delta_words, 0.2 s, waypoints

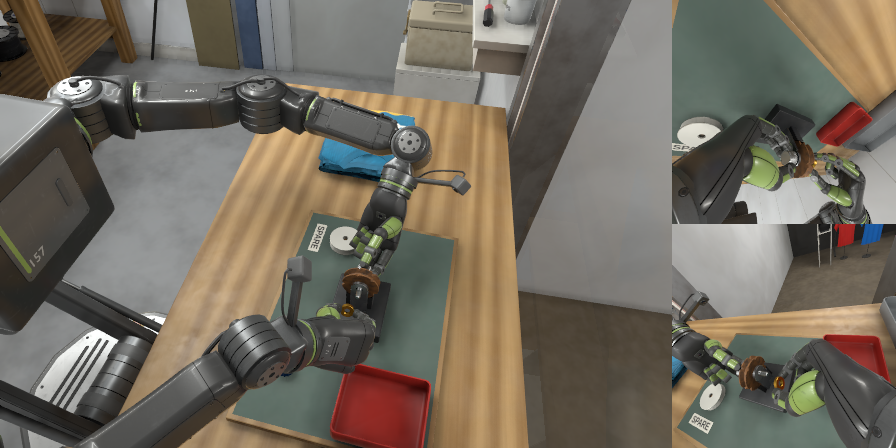R 23 648 409, 3 63 77, 95 21 -22, 7, tips 15 30 124, 16 61 125, 7 44 65, -10 41 58, -21 40 53. L 53 648 495, -50 0 -87, -1 -100 1, 15, tips 16 -33 124, 24 -63 125, 6 -62 124, -10 -43 56, -22 -42 51. Base. Camera 742, 1 74 67, 100 -1 0

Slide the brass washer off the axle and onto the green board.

R left 7 near 2 tipnear 16 ccw 4 tipright 1 close 7t501509498i502490497m500500498r500500499l500500499 L left 2 near 1 tipaway 0 close 15t499485495i498509497m500510495r500500500l501500500 B500500500
